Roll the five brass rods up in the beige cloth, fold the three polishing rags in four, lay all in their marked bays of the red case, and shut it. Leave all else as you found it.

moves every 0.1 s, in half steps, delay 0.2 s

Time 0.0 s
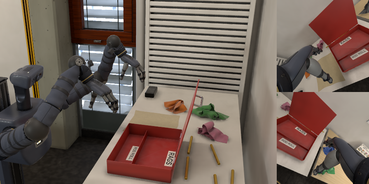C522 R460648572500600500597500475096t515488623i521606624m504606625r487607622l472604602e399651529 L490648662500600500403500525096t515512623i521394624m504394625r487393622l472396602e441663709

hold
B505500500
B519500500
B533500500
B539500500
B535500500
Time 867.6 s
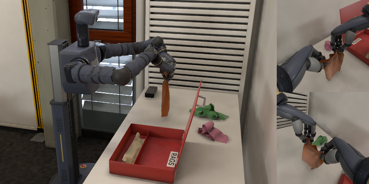C522 R540662710499595532599495516000t516543623i522556626m504553624r487549622l472551609e478629620 L544662729485592464413505548000t514460624i522446626m503447625r488453621l472451610e498648828

hold
hold
hold
hold
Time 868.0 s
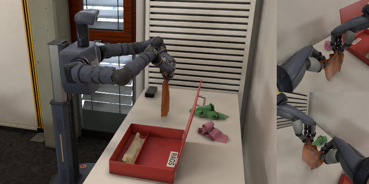C522 R540662710499595532599495516000t516543623i522556626m504553624r487549622l472551609e478629620 L544662729485592464413505548000t514460624i522446626m503447625r488453621l472451610e498648828

hold
R495486491500502496500 L496486493498498497500
R492470482502506492500 L493470483496496493500
R487454468505508488500 L489452469494494490500
R483444459505510485500 L486444460493494488500
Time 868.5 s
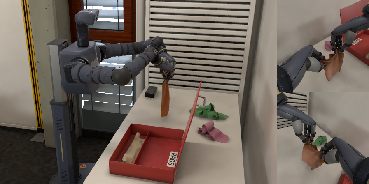C522 R540661709501595532599494515000t516543623i522556626m504553624r487549622l472551609e477628619 L544662729486592463412506548000t514460624i522446626m503447625r488453621l472451610e498647828

R482444453504512484500 L483446454492494486500
R481454451504512484500 L483454454490492487500
R481466451504510486500 L485466453490494487500
R483476450505508488500 L486476451491496489500
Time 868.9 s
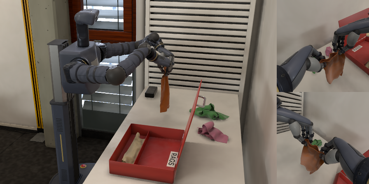C522 R537650701514593534598483507000t516543623i522556626m504553624r487549622l472551609e470625611 L542650721496591458411516543000t514459624i522446626m503447625r488453621l472451610e501644823

R483486445502506492500 L483486445493498492500
R482492441500504496500 L483490443
R481492439501504497500 L483492438498500497500
R480492437501504497500 L482492437e523484448
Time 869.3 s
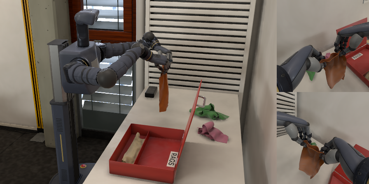C522 R534644690524590536596474500000t516543623i522556626m504553624r487549622l472551609e461626602 L538644709504588452411526539000t514459624i522446626m503447625r488453621l472451610e506643816

R479494436501504497500 L481494435498502497500
R478494434501504497500 L481494435
R477496432499504498500e435506471 L480496433499502498500
R480496433498502497500 L482496432498500497500
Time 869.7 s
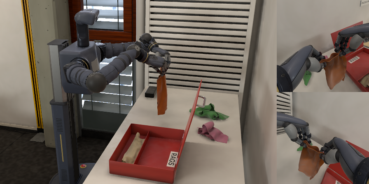C522 R530643676528589535596471497000t516543623i522556626m504553624r487549622l472551609e449629595 L535643695506587451412528539000t514459624i522446626m503447625r488453621l472451610e511640804

R480496433500502496500 L482498432498500497500
R478498434501504497500 L480498433498502497500
R479500431 L479500431
R479500427 L480500429e502488432
